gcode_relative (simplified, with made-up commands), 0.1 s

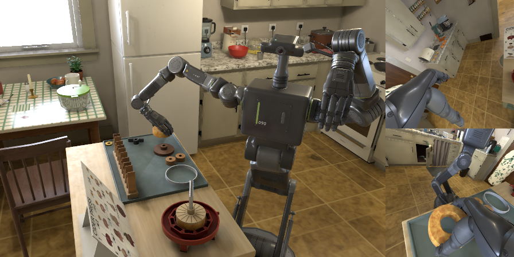R -45 -628 87, -36 4 -93, 10 100 0, 96, tips 15 -13 122, 21 109 122, 4 109 125, -13 105 121, -28 103 103. L 528 214 591, 0 0 -100, -100 0 0, 96, tips 15 12 123, 21 -106 124, 4 -106 125, -13 -107 122, -28 -104 102. Base. Camera 1484 210 999, -82 -35 -46, -40 91 3

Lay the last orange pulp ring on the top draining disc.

T1 G91 G1 X18.7 Y14.0 Z7.2 A0.0 B0.0 C-0.8 S91.3
T2 G91 G1 X0.2 Y-0.3 Z0.0
